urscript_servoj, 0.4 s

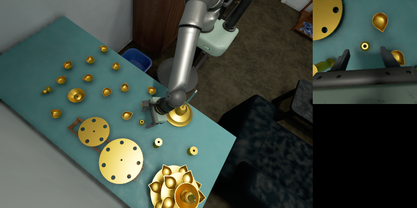R joints -1 58 24 70 124 -51 87, 741 98 69, 33 -27 -90, -64 -77 0, 72. Torso joints 482. Camera 968 187 808, -39 -12 -91, -58 80 15
servoj([-0.0142, 1.0194, 0.4249, 1.2287, 2.1690, -0.8868, 1.5224])
rq_move(88)
set_torso([0.482])

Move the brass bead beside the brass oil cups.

servoj([-0.0153, 1.0313, 0.4230, 1.2185, 2.1674, -0.8876, 1.5198])
rq_move(144)
